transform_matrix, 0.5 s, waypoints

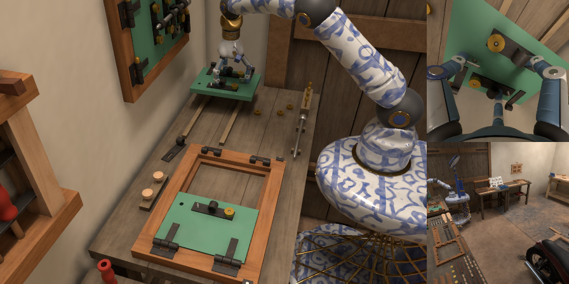R 573 -216 919, 1 0 -100, 100 1 1, 97, tips 0 -63 147, 45 28 147, -45 28 147. Base. Camera 275 882 1557, 24 -73 -64, -95 -30 -1
matrix: -0.010 1.000 0.010 0.573 1.000 0.010 -0.003 -0.216 -0.003 0.010 -1.000 0.919; gripper: 0.097; thumb: 0.000 -0.063 0.147; index: 0.045 0.028 0.147; middle: -0.045 0.028 0.147
base: 0.000 0.000 0.000

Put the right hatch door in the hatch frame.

matrix: -0.011 1.000 0.009 0.516 1.000 0.011 -0.002 -0.026 -0.002 0.009 -1.000 0.924; gripper: 0.082; thumb: 0.000 -0.029 0.144; index: 0.037 0.007 0.144; middle: -0.036 0.007 0.144
